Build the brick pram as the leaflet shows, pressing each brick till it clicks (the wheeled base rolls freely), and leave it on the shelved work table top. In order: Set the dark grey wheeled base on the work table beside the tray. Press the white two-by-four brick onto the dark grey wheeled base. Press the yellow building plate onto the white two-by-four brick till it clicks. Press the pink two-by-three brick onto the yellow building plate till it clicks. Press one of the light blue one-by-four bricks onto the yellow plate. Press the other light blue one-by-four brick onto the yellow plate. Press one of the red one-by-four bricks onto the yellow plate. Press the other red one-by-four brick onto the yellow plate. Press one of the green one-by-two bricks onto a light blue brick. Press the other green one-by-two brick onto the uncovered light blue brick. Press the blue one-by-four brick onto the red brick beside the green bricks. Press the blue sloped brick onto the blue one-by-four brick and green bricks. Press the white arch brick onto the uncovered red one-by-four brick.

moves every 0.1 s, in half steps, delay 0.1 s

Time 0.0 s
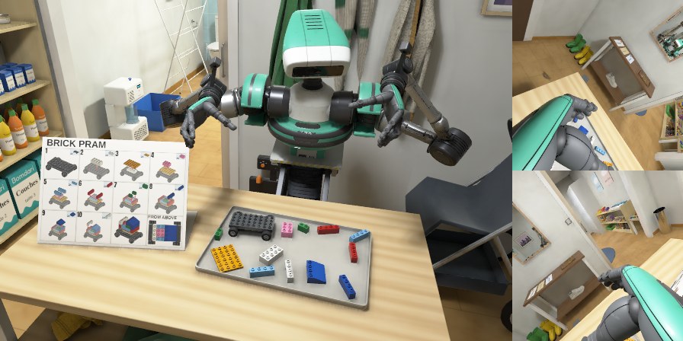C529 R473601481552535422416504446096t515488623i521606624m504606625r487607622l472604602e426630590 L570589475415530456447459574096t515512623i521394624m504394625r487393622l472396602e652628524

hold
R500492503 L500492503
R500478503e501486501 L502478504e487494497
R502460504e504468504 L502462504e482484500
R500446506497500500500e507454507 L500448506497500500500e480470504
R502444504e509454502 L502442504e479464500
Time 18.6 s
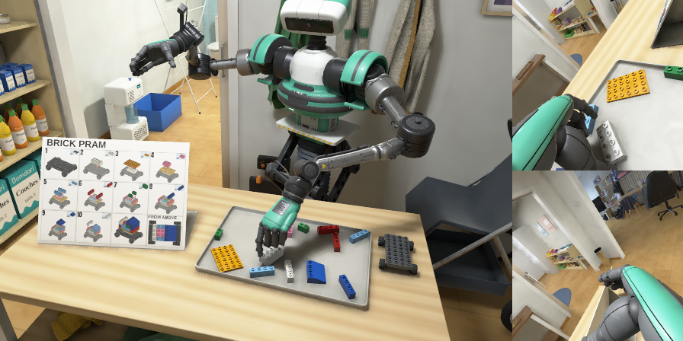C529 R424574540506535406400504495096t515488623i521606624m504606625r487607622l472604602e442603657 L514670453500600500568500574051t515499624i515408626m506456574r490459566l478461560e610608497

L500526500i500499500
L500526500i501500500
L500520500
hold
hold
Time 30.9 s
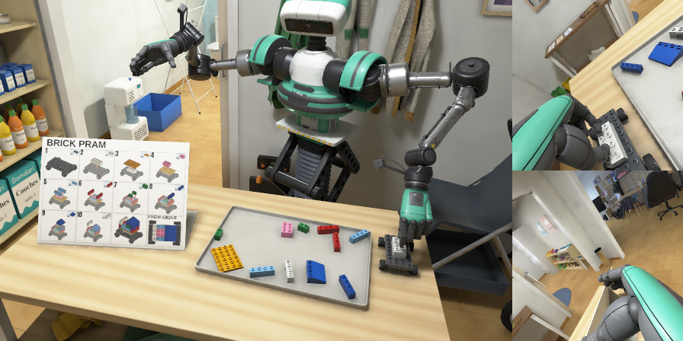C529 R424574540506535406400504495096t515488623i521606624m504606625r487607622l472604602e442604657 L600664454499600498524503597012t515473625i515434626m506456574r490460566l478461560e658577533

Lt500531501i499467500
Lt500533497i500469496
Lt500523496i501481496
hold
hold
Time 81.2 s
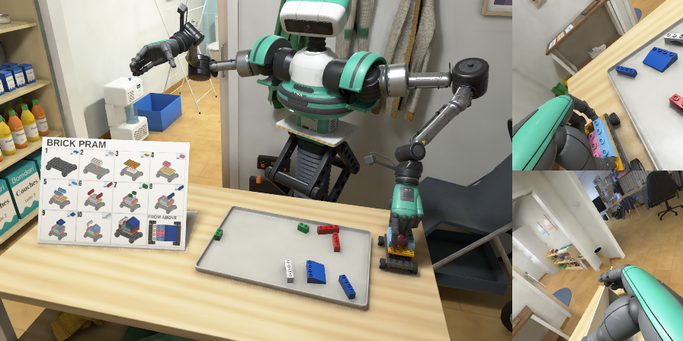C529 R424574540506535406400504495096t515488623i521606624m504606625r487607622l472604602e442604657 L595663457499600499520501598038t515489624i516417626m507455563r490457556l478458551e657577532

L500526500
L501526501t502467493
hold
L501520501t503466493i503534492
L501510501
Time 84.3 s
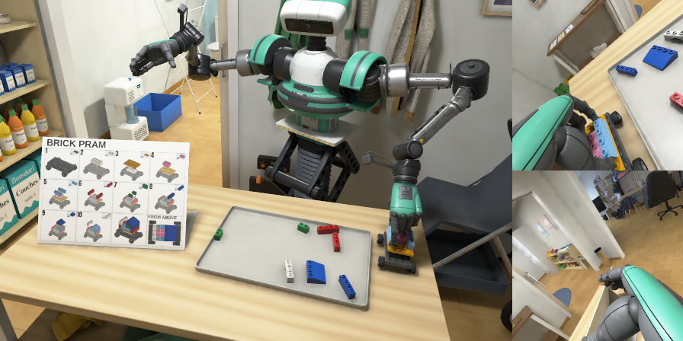C529 R424574540506535406400504495096t515488623i521606624m504606625r487607622l472604602e442604657 L595662457503600498520501598038t515490624i516418626m507455563r490457556l478458551e658578532

Lt502467493i502532493
hold
Lt502468494i503531494
Lt502469494i504530494
Lt501470494i503529494
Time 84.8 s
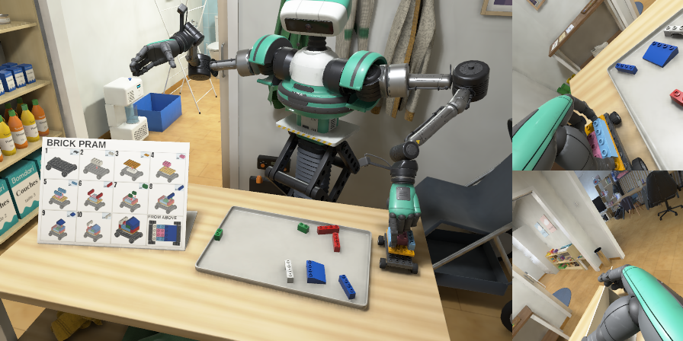C529 R424574540506535406400504495096t515488623i521606624m504606625r487607622l472604602e442604657 L595662457506600497520502598038t515490624i515418626m507455563r490457556l478458551e657578531

Lt501471495i502528495
hold
hold
Lt502472495i502527495
Lt501486499i501514499
L501500501t499500500i500501500
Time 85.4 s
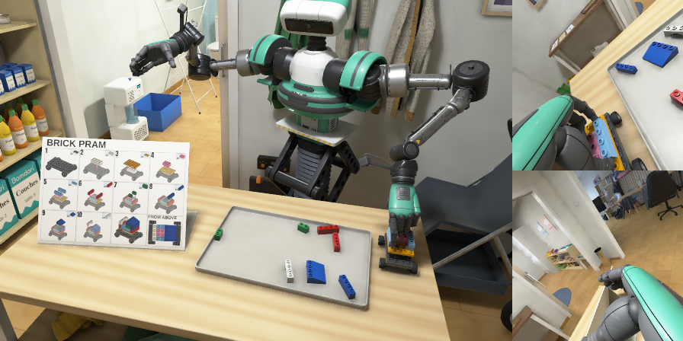C529 R424574540506535406400504495096t515488623i521606624m504606625r487607622l472604602e442604657 L595662457506600497520502598039t514490624i515417626m507455563r490457556l478458551e657578531

Lt500501500i500499500
Lt500501500i500498500
Lt500501500i500498500
Lt500502500i500498500
Lt501508500i500493500m500501504r500500503l500501503
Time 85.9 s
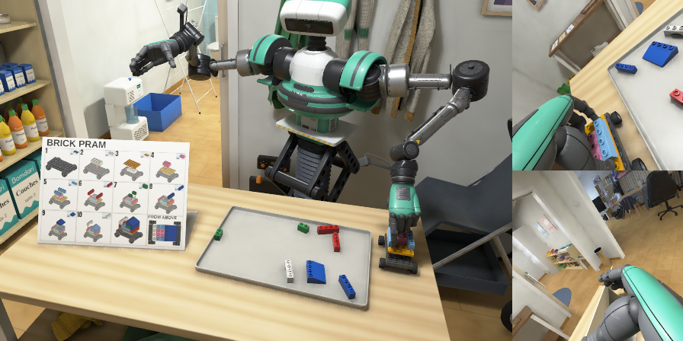C529 R424574540506535406400504495096t515488623i521606624m504606625r487607622l472604602e442604657 L595662457506600497520502598043t514493624i515414626m507455563r490457556l478458551e657578531

Lt501507500i500493500m500501506r500501504
Lt501504500i500496500m500500506r500502507l501502506
Lm500500506
Lm500501505r500500503l500500503
L499498501m500501504r500500502l500500502
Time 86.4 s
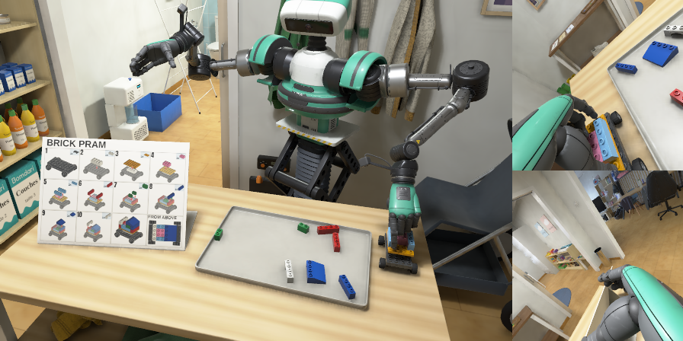C529 R424574540506535406400504495096t515488623i521606624m504606625r487607622l472604602e442604657 L595662457506600497520502598052t515499624i515408626m507456572r490459563l479461558e657578531

L500498503r500500502
hold
L501494501r500500502l500500501
L500486500
L499474501500502500500
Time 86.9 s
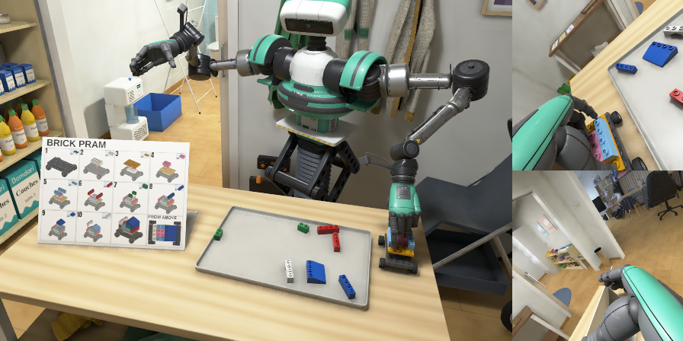C529 R424574540506535406400504495096t515488623i521606624m504606625r487607622l472604602e442604657 L595662458506600497520502598052t515499624i515408626m507457574r490459566l478461559e657578532

L497458503
L489460506500510500500
L475478516500524500500
L463500523501534501500
L459512525501538501500
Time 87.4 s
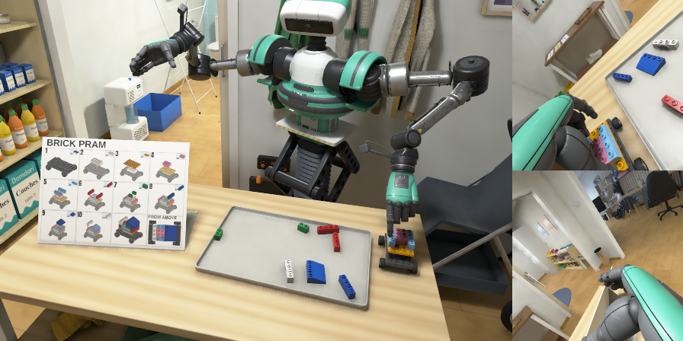C529 R424574540506535406400504495096t515488623i521606624m504606625r487607622l472604602e442604657 L590655461505600496534501594052t515499624i515408626m507457574r490459566l478461560e658575534

L459516525501538501500
L460518526503538503500
L460518526503538503500
L462518525501536501500
L460516524501536501500
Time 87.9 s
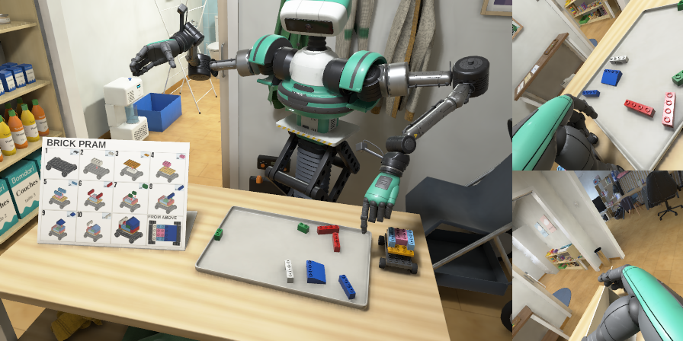C529 R424574540506535406400504495096t515488623i521606624m504606625r487607622l472604602e442604657 L581659466503600497561500579052t515499624i515408626m507457574r490459566l478461560e657575532

L459516525501538501500
L459516525501538501500
L459516525501538501500
L459516525503538503500
L460516526503538503500
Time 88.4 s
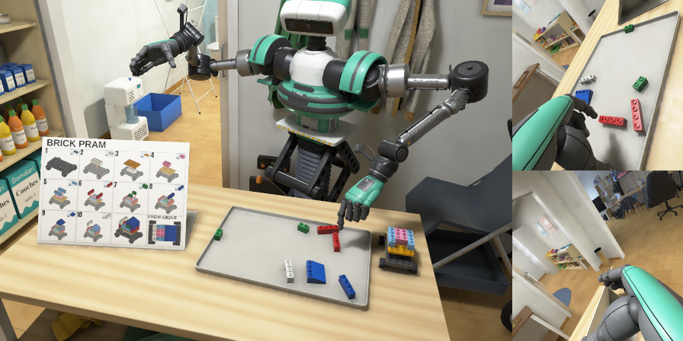C529 R424574540506535406400504495096t515488623i521606624m504606625r487607622l472604602e442604657 L569664473501600498586500551052t515499624i515408626m507457574r490459566l478461560e654578525

L462516525501538501500
L460516524501538501500
L462516522501536501500
L466514520501532501500
L474510517500524500500
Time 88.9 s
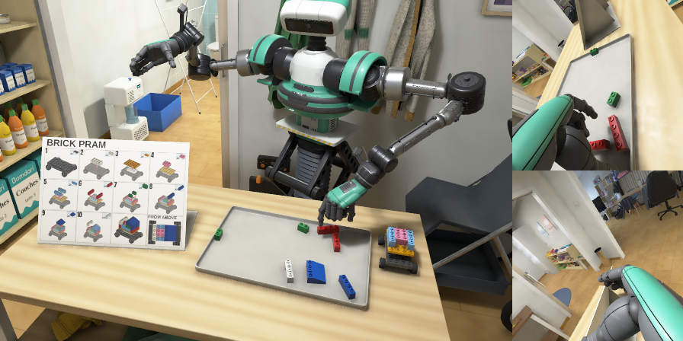C529 R424574540506535406400504495096t515488623i521606624m504606625r487607622l472604602e442604657 L559668479500600499598500521052t515499624i515408626m507457574r490459566l478461560e650585519

L484506512500516500500
L491502508500508500500
hold
L500500500
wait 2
L500506500t500497500i500502500
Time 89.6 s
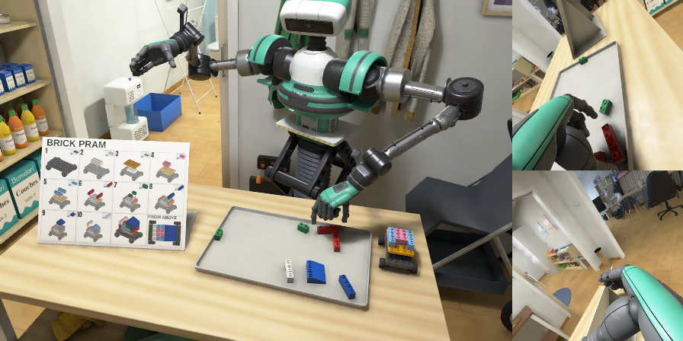C529 R424574540506535406400504495096t515488623i521606624m504606625r487607622l472604602e442604657 L556669481500600500599500514052t515499624i515408626m507457574r490459566l478461560e648587517

L499514499t500493501i500506501m500500499r500500498l501500499
L497522500t500498500i500502500m500499500r500501500l501500500
L497526500t500502500i500498500
L499524501i500496499m500500501
L500518500
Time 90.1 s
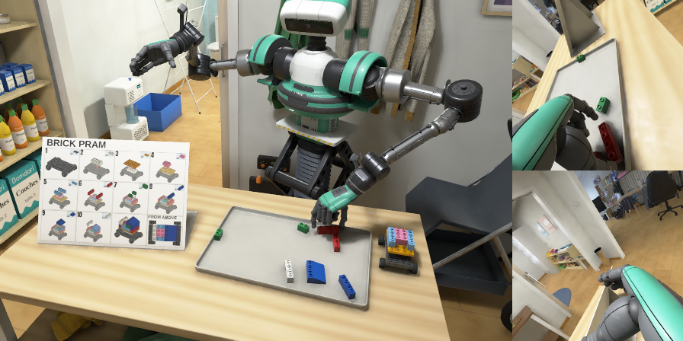C529 R424574540506535406400504495096t515488623i521606624m504606625r487607622l472604602e442604657 L556674481500600500599500514049t515497625i515409626m507456574r490460566l479461559e647589516

L500510500
hold
hold
hold
Lt500496500i500506500
Lt500491500i500512500
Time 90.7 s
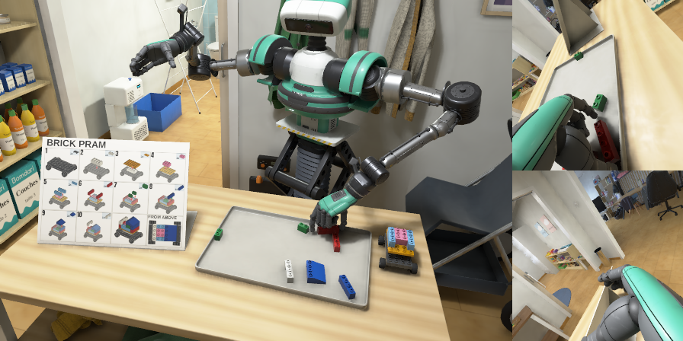C529 R424574540506535406400504495096t515488623i521606624m504606625r487607622l472604602e442604657 L556676481500600500599500514049t515497625i515410625m507456575r490460566l479461560e647590515

Lt500490500i500511500
Lt500491500i500505500
Lt500496500i500506500m500500499r500499499
Lt501483499i501520498m500500497r500500498l500500498
Lt502470495i503533493r500500497
Lt503466494i504534492m500500497r500500497l500500497
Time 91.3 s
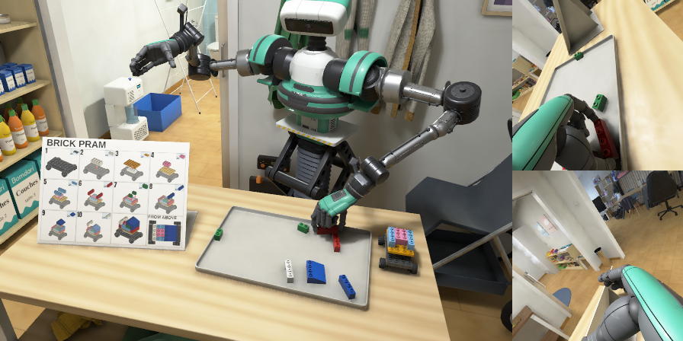C529 R424574540506535406400504495096t515488623i521606624m504606625r487607622l472604602e442604657 L556676481500600500599500514039t515492625i515418625m507456572r491460565l479461558e647590515

L500494500t502464492i504535491m500500497r500500497
L500488500m500500497r500500497l501499498
L503476500500502500500m500500497r500500497l501499498
L507460498m500500497r500500497l500500498
L525452493500506500500t502467494i504534492m500500497r499500497l500500498
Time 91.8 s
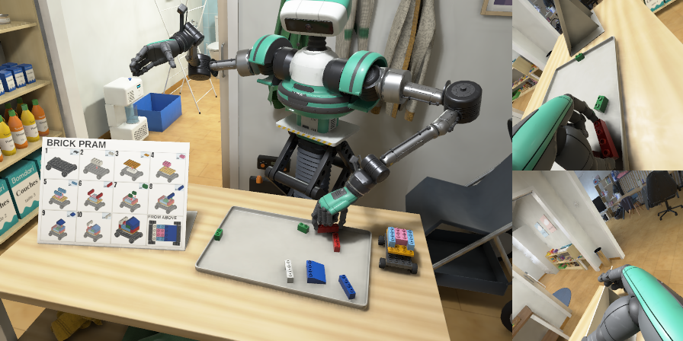C529 R424574540506535406400504495096t515488623i521606624m504606625r487607622l472604602e442604657 L556673481500600500599500513038t515491624i515419625m507456568r491460561l479460555e647589516

L549454484500510500500t502470495i504531493m500500497l500500498e526476531
L571458477501516499500t502473496i503528494m500500497r500499498l500499498
L582458474500518500500t501475497i502525496m500499498
L588460471500520500500t502477497i502524496l500499499
L589458469500520500500m500499499r499499499l500499499
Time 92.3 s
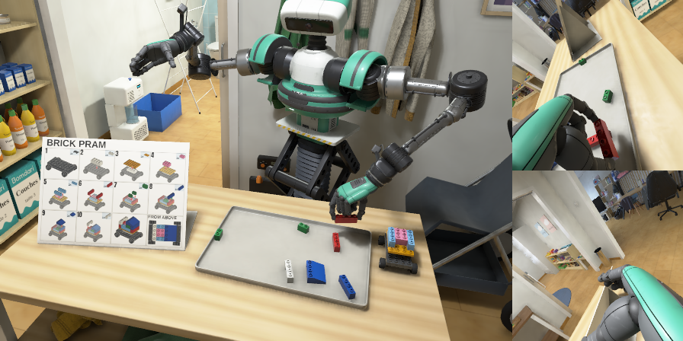C529 R424574540506535406400504495096t515488623i521606624m504606625r487607622l472604602e442604657 L569662477500600499600500503038t515491625i515419625m507456564r490460557l479459552e653582524

L588458471501520499500t502473496i503526495
L588458471501520499500t502469495i503531493r500498499
L585460471501520499500t502467494i503533492
L582466474501520499500t502466494
L567488479501516499500t502467494
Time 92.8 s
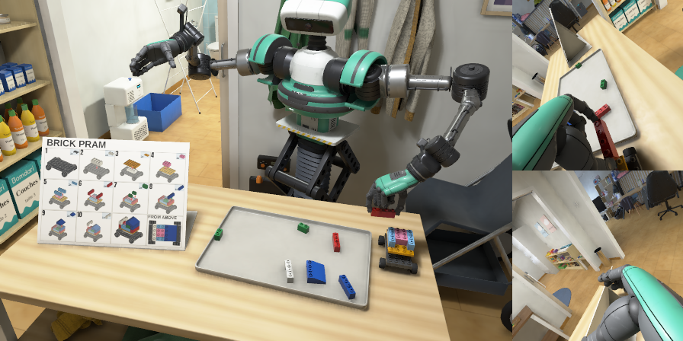C529 R424574540506535406400504495096t515488623i521606624m504606625r487607622l472604602e442604657 L594650469500600500599500484039t515491624i514419625m507455563r490457556l478458551e657580531

L543518485500510500500
L521540492t501469495i504531493r499499500
L507544498
L500538500t501470495i504530494
L500528500
